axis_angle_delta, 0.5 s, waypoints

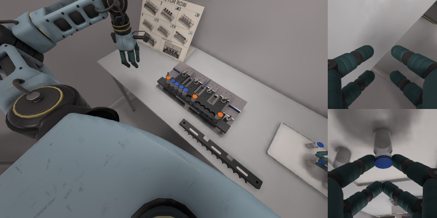R 448 -507 65, 21 42 -88, -89 45 0, 15, tips 18 -14 131, 19 17 131, -19 6 127, -19 -6 127. L 387 368 195, 0 0 -100, -89 -46 0, 20, tips 19 18 131, 19 -18 131, -19 -18 131, -19 18 131. Base. Camera 106 32 550, 38 23 -90, 52 -86 0

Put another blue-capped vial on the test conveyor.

right position: 0.0 0.5 6.1; gripper: 0.1; thumb: 0.0 1.2 -0.5; index: 0.0 -2.0 -0.9; middle: 0.0 -0.7 -0.3; ring: 0.0 0.6 -0.3
left position: 0.0 0.0 0.0; rotation: -0.91 -0.42 0.03 0.1; gripper: 2.0; index: 0.0 0.0 0.1; middle: 0.0 0.0 0.0; ring: 0.0 0.0 0.0
base: 0.0 0.0 0.0
